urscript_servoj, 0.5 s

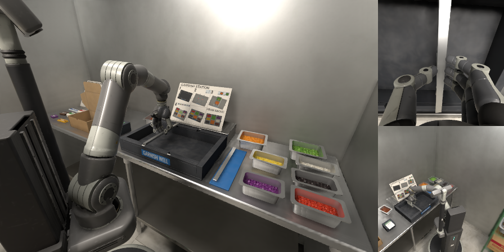R joints -38 24 11 89 -26 80 -95, 453 414 103, -1 2 -100, -52 85 2, 15, tips 0 -20 175, 30 18 177, 0 18 178, -30 18 178. Torso joints 605. Base. Camera 126 -530 572, 44 80 -40, 88 -48 1
servoj([-0.6547, 0.4123, 0.1912, 1.5483, -0.4559, 1.3967, -1.6666])
rq_move(230)
set_thumb([0.000, -0.020, 0.175])
set_index([0.030, 0.018, 0.177])
set_middle([0.000, 0.018, 0.178])
set_ring([-0.030, 0.018, 0.178])
set_torso([0.605])
set_base([0.000, 0.000, 0.0000])

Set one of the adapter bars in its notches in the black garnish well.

servoj([-0.5885, 0.3988, 0.2040, 1.5942, -0.3108, 1.3245, -1.7417])
rq_move(254)
set_thumb([0.000, 0.007, 0.162])
set_index([0.030, 0.003, 0.172])
set_middle([0.000, 0.004, 0.172])
set_ring([-0.030, 0.004, 0.172])
